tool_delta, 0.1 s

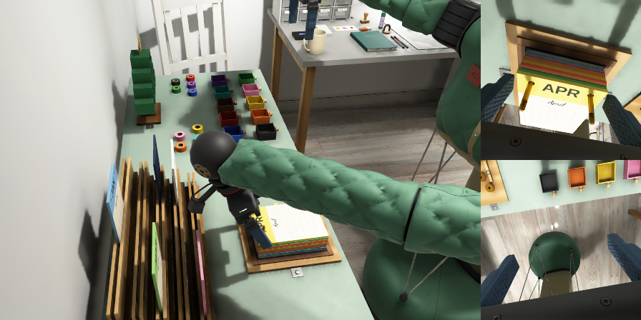R 159 370 1025, 0 100 0, -24 0 97, 110. L 46 625 579, 42 90 7, -17 0 99, 110. Camera 684, 1 62 78, 100 -1 0

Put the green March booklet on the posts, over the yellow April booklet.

R500500500 L499499497500500500500
